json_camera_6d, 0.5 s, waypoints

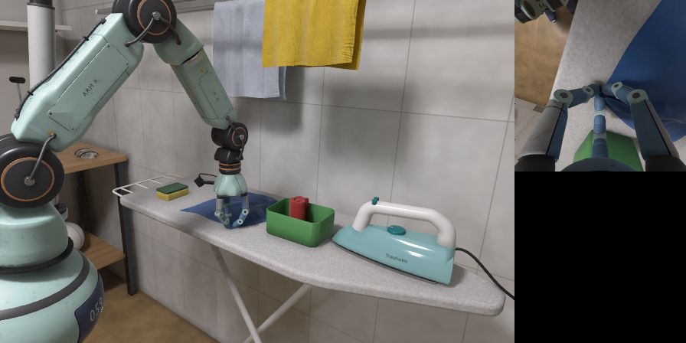R -75 144 1028, -1 96 28, 65 -21 73, 7, tips 0 -10 146, 10 6 147, -11 6 147. Camera 1329, 1 -96 -29
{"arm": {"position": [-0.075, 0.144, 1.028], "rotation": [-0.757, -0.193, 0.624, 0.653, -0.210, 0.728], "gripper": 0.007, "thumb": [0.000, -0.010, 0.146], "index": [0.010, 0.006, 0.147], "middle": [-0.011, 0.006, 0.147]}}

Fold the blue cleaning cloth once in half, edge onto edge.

{"arm": {"position": [-0.077, 0.146, 1.032], "rotation": [-0.752, -0.195, 0.629, 0.659, -0.210, 0.722], "gripper": 0.000, "thumb": [0.000, -0.006, 0.147], "index": [0.004, 0.002, 0.147], "middle": [-0.009, 0.005, 0.146]}}
